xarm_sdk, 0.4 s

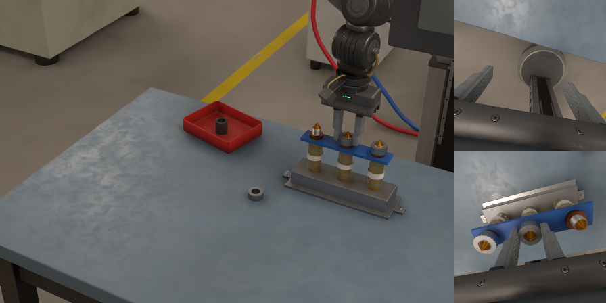R 547 -129 999, 0 0 -100, -6 -100 0, 32. L 346 215 1117, 0 0 -100, 0 -100 0, 110. Base. Camera 1846 272 1851, -74 -39 -55, -46 89 -1
right.set_servo_cartesian([546.7, -128.9, 998.7, 179.8, 0.0, -3.3])
right.set_gripper_position(250)
left.set_servo_cartesian([346.2, 215.3, 1116.9, -180.0, 0.0, 0.1])
left.set_gripper_position(850)
base.move(0.0, 0.0, 0.0)

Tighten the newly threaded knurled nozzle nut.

right.set_servo_cartesian([546.0, -128.3, 998.5, 179.8, 0.0, -57.5])
right.set_gripper_position(176)
left.set_servo_cartesian([346.3, 215.2, 1117.2, -180.0, 0.0, 0.1])
